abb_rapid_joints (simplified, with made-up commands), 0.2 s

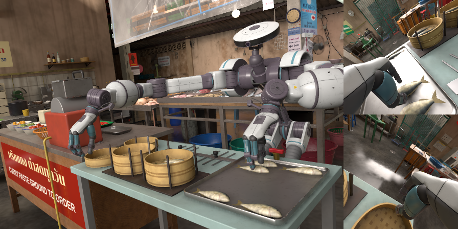R joints 125 36 -88 51 77 -55 19, 1057 -362 74, 0 1 -100, 100 0 0, 18, tips 21 39 153, 30 77 154, 6 78 154. L joints 116 64 -83 114 56 -68 56, 762 290 41, -1 0 -100, -100 0 1, 20, tips 22 -29 153, 23 -87 155, 8 -54 92. Torso joints 290. Base. Camera 1598 749 379, -69 -71 -15, -70 71 -11
T_ROB_R: MoveAbsJ [124.6,35.9,-87.6,50.9,77.4,-55.2,18.6], v10, fine, tool0;
T_ROB_R: g_MoveTo 18.4;
T_ROB_R: Set_thumb [21.2,38.6,153.0];
T_ROB_R: Set_index [30.1,77.3,154.3];
T_ROB_R: Set_middle [5.9,77.5,154.2];
T_ROB_L: MoveAbsJ [116.2,64.1,-82.7,114.3,56.3,-67.8,55.9], v10, fine, tool0;
T_ROB_L: g_MoveTo 20.5;
T_ROB_L: Set_thumb [21.8,-29.4,153.2];
T_ROB_L: Set_index [22.8,-86.6,154.6];
T_ROB_L: Set_middle [8.1,-53.9,92.3];
Set_torso [290.3];
Set_base [0.0,0.0,0.0];

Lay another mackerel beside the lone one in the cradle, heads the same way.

T_ROB_R: MoveAbsJ [124.4,35.8,-87.6,50.8,77.5,-55.1,18.5], v10, fine, tool0;
T_ROB_R: g_MoveTo 18.1;
T_ROB_R: Set_thumb [21.1,38.8,153.0];
T_ROB_R: Set_index [30.0,77.1,154.2];
T_ROB_R: Set_middle [5.9,78.1,154.2];
T_ROB_L: MoveAbsJ [115.5,64.0,-83.9,114.1,54.9,-66.5,56.7], v80, fine, tool0;
T_ROB_L: g_MoveTo 20.7;
T_ROB_L: Set_thumb [21.9,-29.2,153.2];
T_ROB_L: Set_index [22.7,-86.2,154.6];
T_ROB_L: Set_middle [8.0,-54.0,92.5];
Set_torso [292.2];
